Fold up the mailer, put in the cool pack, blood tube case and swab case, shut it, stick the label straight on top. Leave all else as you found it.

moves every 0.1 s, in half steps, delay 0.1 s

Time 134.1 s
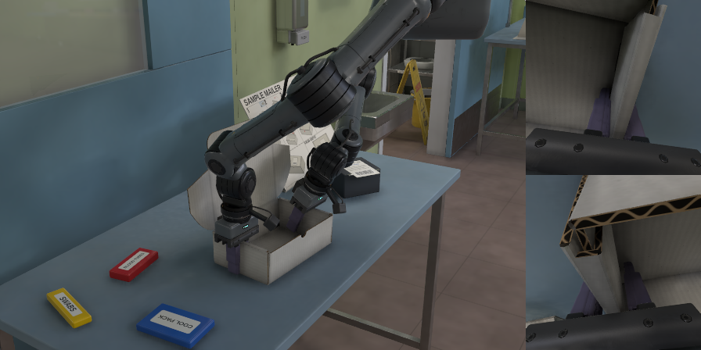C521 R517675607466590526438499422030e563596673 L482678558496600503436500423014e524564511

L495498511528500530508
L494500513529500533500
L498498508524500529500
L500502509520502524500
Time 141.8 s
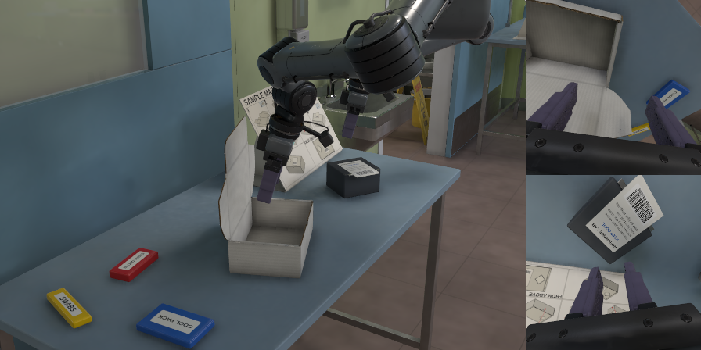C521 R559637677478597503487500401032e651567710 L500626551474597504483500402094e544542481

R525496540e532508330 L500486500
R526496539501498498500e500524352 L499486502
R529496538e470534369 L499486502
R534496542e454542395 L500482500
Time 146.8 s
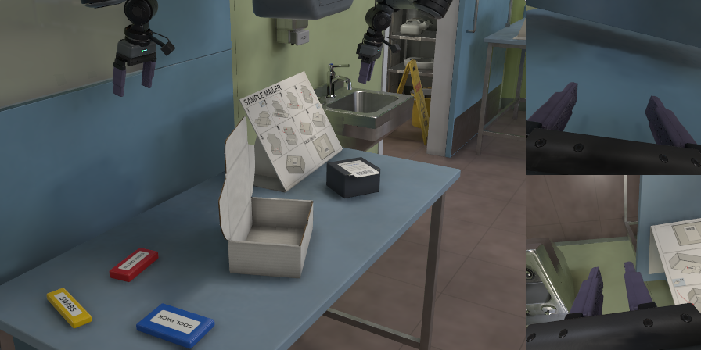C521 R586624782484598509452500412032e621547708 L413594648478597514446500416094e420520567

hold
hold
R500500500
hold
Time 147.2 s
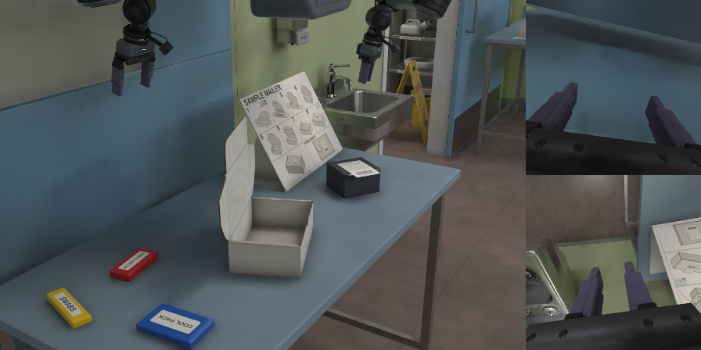C521 R586624782484598509452500412032e621547708 L412594649478597514445500416094e419520568

hold
hold
Le497484501
Le497476503
Le497474503
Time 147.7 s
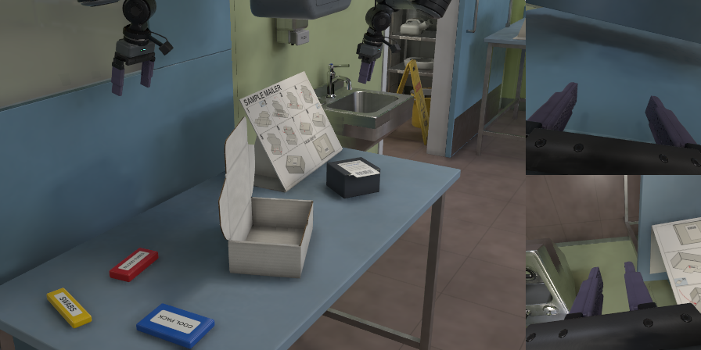C521 R586624782484598509452500412032e621547708 L412594649478597514445500417094e419518568

Le497474503
Le497472503
Le497474503
Le497474505
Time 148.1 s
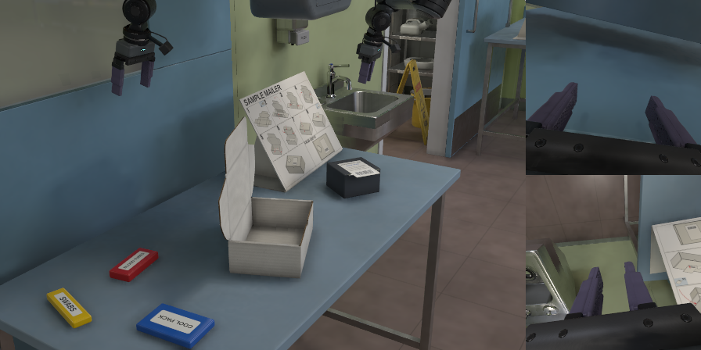C521 R586624782484598509452500412032e621547708 L412594649478597514445500416094e418512569

Le497470505
Le497472507
L501500498e497472505
L508510468e522494472
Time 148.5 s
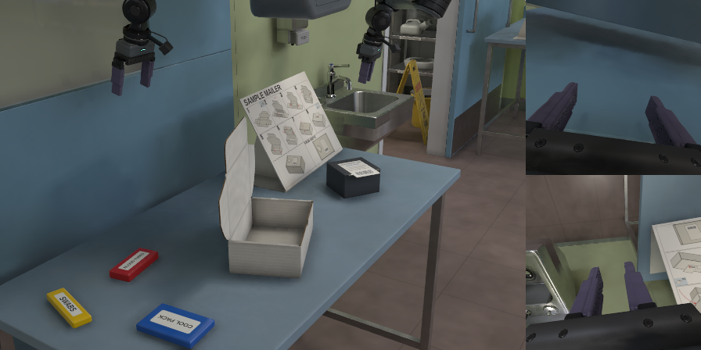C521 R586623782484598509452500412032e621547708 L412594649478597514445500416094e417506570

L518522431e559522426
L529532410500498500500
L527534409
L514524427498498499500
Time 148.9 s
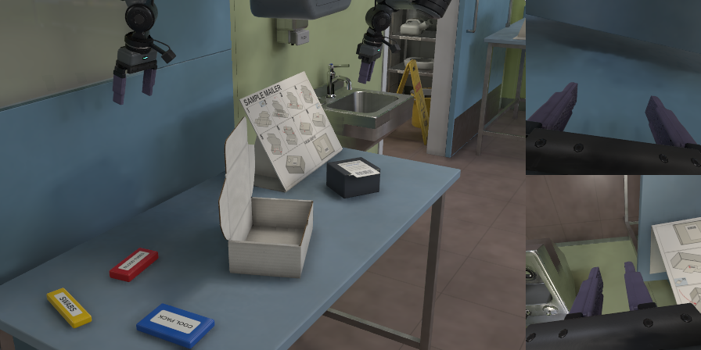C521 R586624782484598509452500412032e621547708 L415598637478597514446500416094e429510557

L505510456
L502504481e531516481
Re500502500 L506506492502500501500e526530488
L505506494e527530488
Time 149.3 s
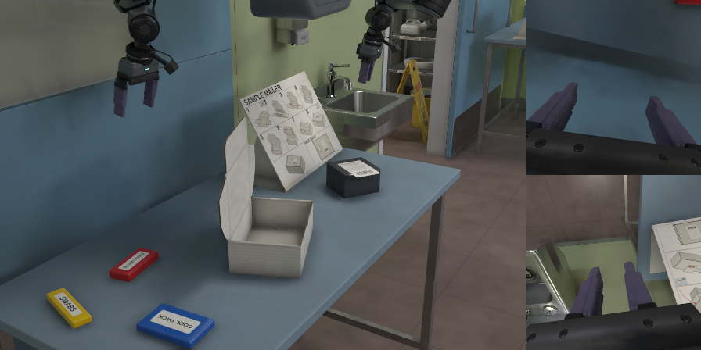C521 R586624782484598509452500412032e621547708 L418602626478597513446499416094e443515546

L504506491e527526490
L506508487e527524490
L504506486e528528491
L504504486e530528492
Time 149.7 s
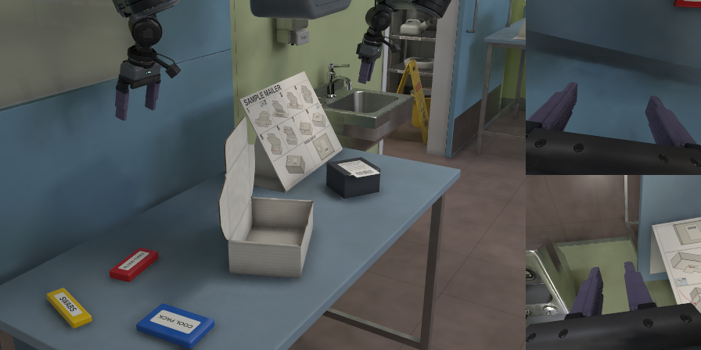C521 R586624782484598509452500412032e621547708 L419603624478597514446500416094e449522544

L504504486e532532493
L506504487
L505506489
L504506486
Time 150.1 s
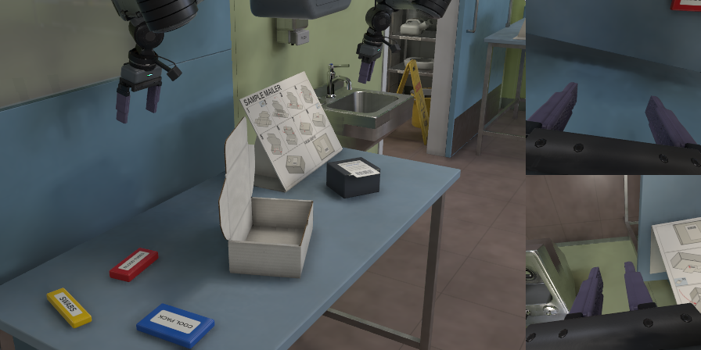C521 R586624782484598509452500412032e621547708 L420604621478596514446500416094e456528542

L505506480e533510491
L513518453500498500500e582516480
L524530421e631510475
L528534405500498500500e645488477
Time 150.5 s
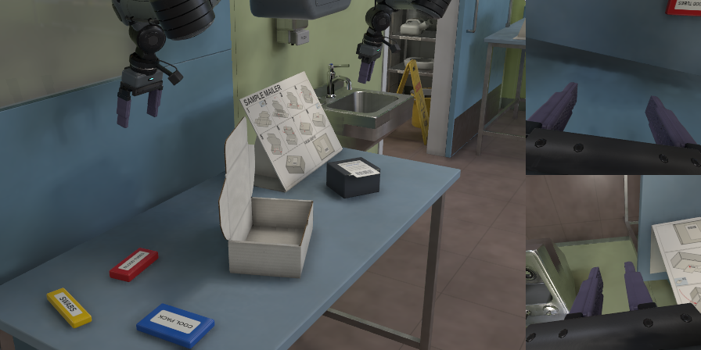C521 R586624782484598509452500412032e621547708 L421607615478597514446500416094e467532539

L527534403
L527534404499498502500e622482503
L528536407e587454503
L526536406500498500500e556430497
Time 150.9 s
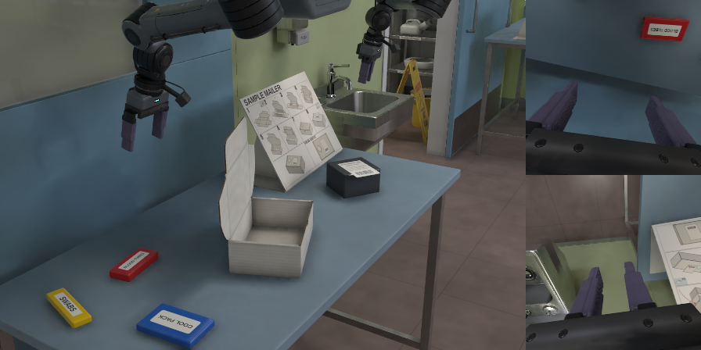C521 R586624782484598509452500412032e621547708 L428614594478597514448500415094e497529536

L526534406e532422497
L528534407500498500500e514426498
L526534406e495426497
L526534406499498502500e496450500
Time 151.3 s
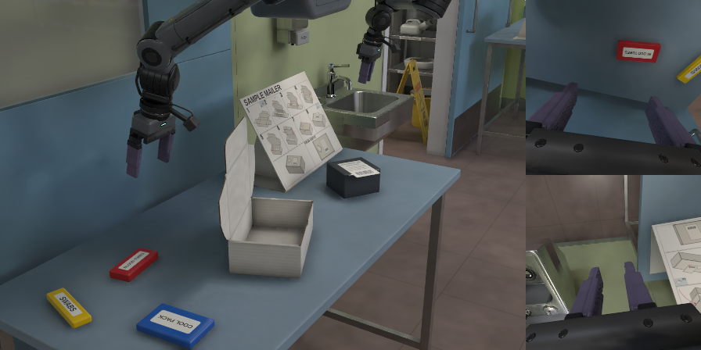C521 R586624782484598509452500412032e621547708 L434622573478597514449501414094e505513536

L526534406e510478502
L527534409500498500500
L528534407500498500500
L528534407500498500500
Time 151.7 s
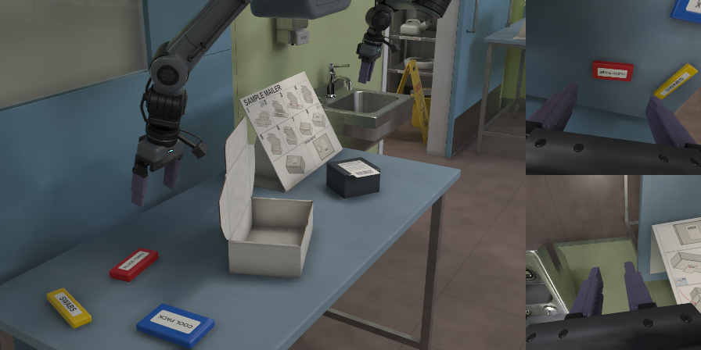C521 R586624782484598509452500412032e621547708 L440630552478597513450500414094e505506536

L528534407
L525536408499498502500
L526536406
L528534407498498499500e496536500
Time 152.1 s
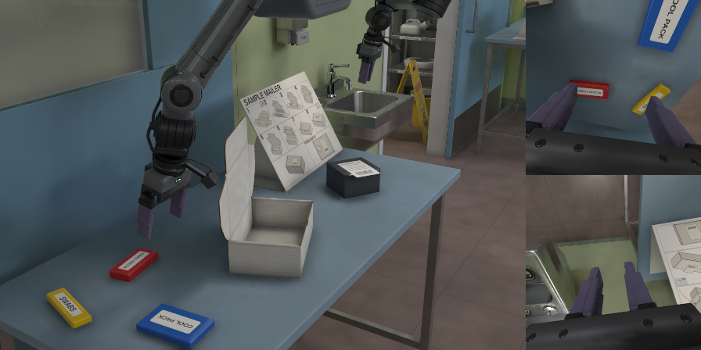C521 R586624782484598509452500412032e621547708 L446638531477596513451500413094e504509536

L525534408498496499500e492544498
L524544414e484550501
L521554422e490580507
L515568449e504610520
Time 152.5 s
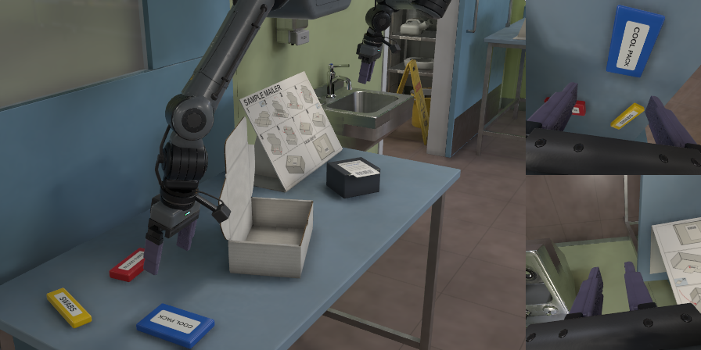C521 R586624782484598509452500412032e621547708 L451646511477596513452500412094e502519536

L507582479e502624534
L503562499e493588525
L500526504e497536512
L501504498
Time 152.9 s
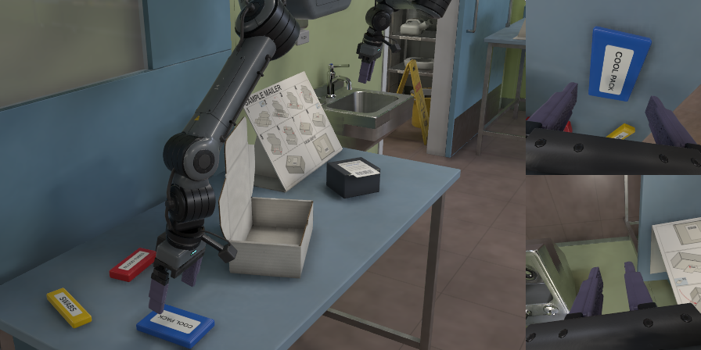C521 R586623783484598509452500412032e621547708 L453661505477596513452500412094e501541541

hold
hold
L498520499500502500500
L499548497500506500500
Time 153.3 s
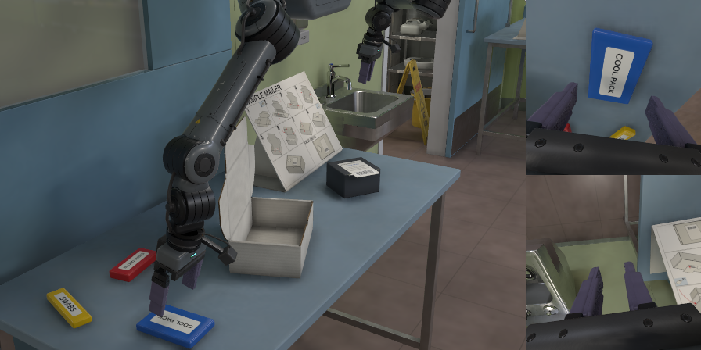C521 R586624782484598509452500412032e621547708 L453662505477597512452500412094e501542541

L497562501
L501558503
L502542501
L500528500
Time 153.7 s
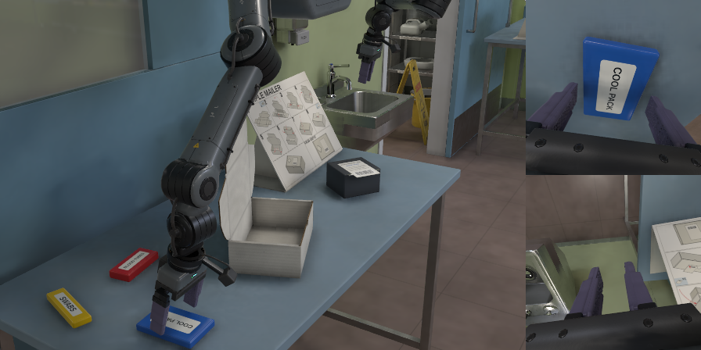C521 R586624782484598509452500412032e621547708 L453673505477596513450500413094e492556547

L499514502
hold
hold
L501500498
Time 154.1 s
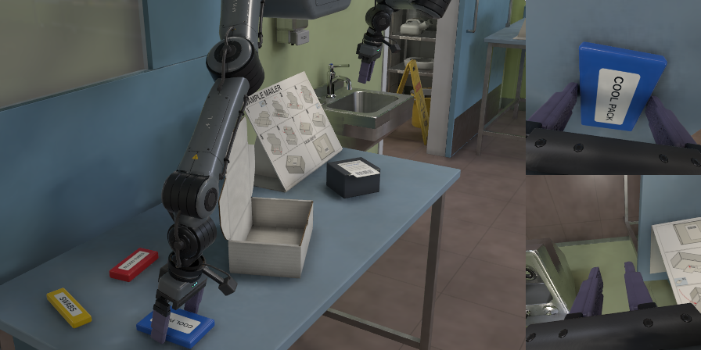C521 R586624782484598509452500412032e621547708 L453677505477596513450500413094e486561550

hold
hold
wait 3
L501500498
hold
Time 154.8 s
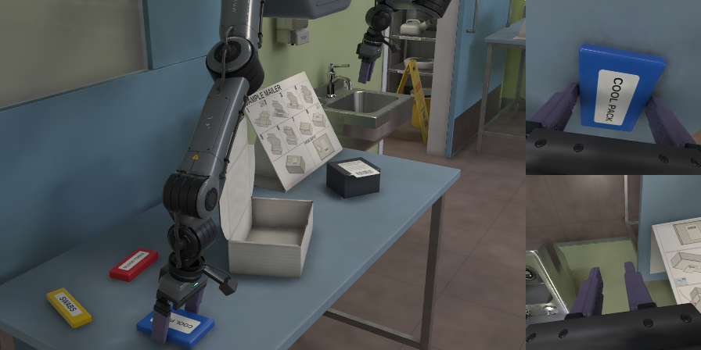C521 R586624782484598509452500412032e621547708 L453677505477597513450500413094e485561550

hold
hold
L500500500500502500495
hold
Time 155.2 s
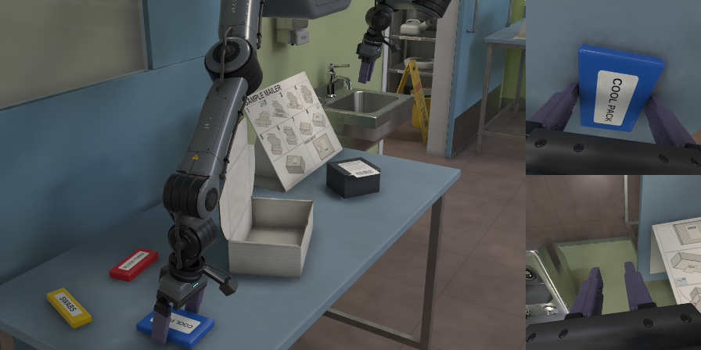C521 R586624782484598509452500412032e621547708 L454677504477597513450500414094e485561550

L500500500500500500500
hold
L500500500500500500495
L500500500500500500495
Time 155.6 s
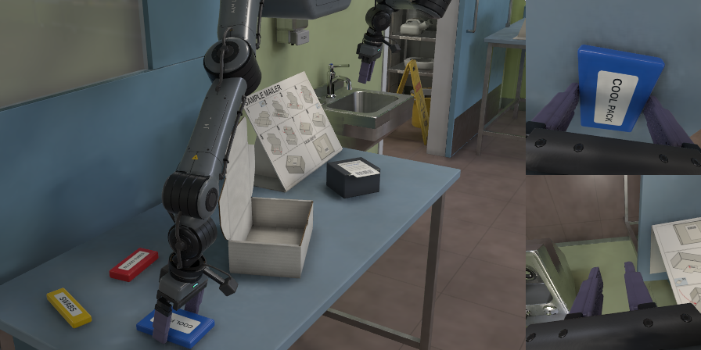C521 R586624782484598509452500412032e621547708 L454677505478597513449500414087e484561550

L500500500500500500495
hold
hold
L500500500500500500495
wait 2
L499472502
L499442502e587482487
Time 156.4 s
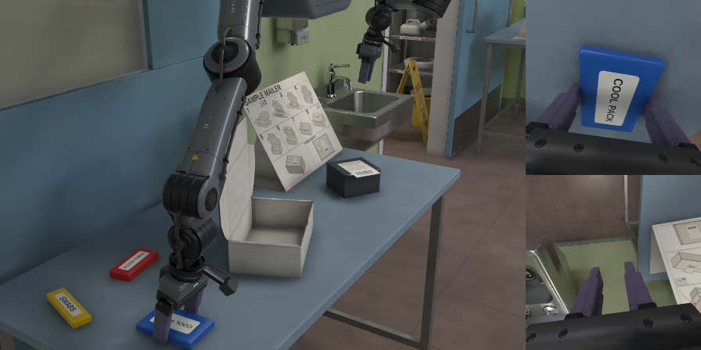C521 R586624782484598509452500412032e621547708 L453677505478597513449500414085e484561550

L503420495e586470489
L499414497
L498410499
L500410500
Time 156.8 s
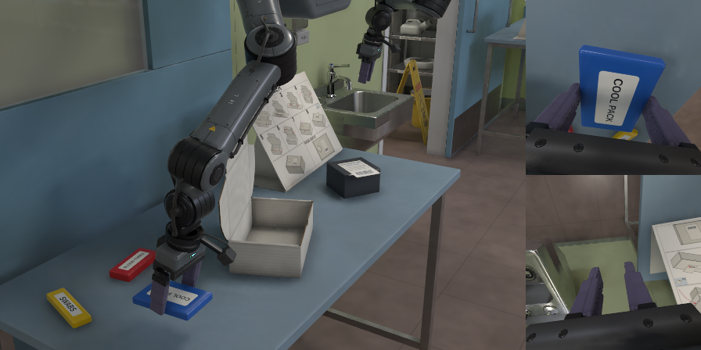C521 R586624782484598509452500412032e621547708 L453659505478597513449500414085e503555548

L500410500e544450485
L498410499e537436482
L500410500e532426479
L500410500e526422481
